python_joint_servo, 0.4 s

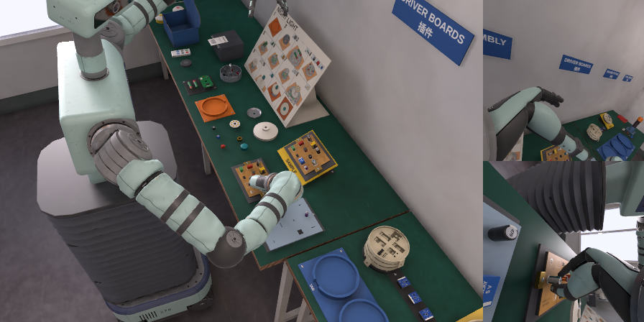R joints 44 57 -55 93 137 -72 -110, 429 -159 35, 32 45 -83, -77 64 5, 6, tips 13 27 104, 14 54 105, 5 38 53. L joints 78 65 -35 104 112 -58 92, 522 78 495, -9 -89 -44, -100 10 1, 81, tips 13 10 103, 18 -89 104, 3 -89 105. Torso joints 255. Base. Camera 142 -865 1056, 19 62 -76, 95 -31 -1
right.servo_j([0.760, 0.988, -0.954, 1.615, 2.384, -1.261, -1.912])
right.gripper.move(0.006)
right.move_thumb(0.013, 0.027, 0.104)
right.move_index(0.014, 0.054, 0.105)
right.move_middle(0.005, 0.038, 0.053)
left.servo_j([1.364, 1.138, -0.606, 1.817, 1.952, -1.021, 1.608])
left.gripper.move(0.081)
left.move_thumb(0.013, 0.010, 0.103)
left.move_index(0.018, -0.089, 0.104)
left.move_middle(0.003, -0.089, 0.105)
torso.move(0.255)
base.move(0.000, 0.000, 0.000)

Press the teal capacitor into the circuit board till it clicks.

right.servo_j([0.761, 0.990, -0.954, 1.618, 2.385, -1.262, -1.908])
right.gripper.move(0.008)
right.move_thumb(0.012, 0.024, 0.104)
right.move_index(0.013, 0.055, 0.105)
right.move_middle(0.005, 0.036, 0.058)
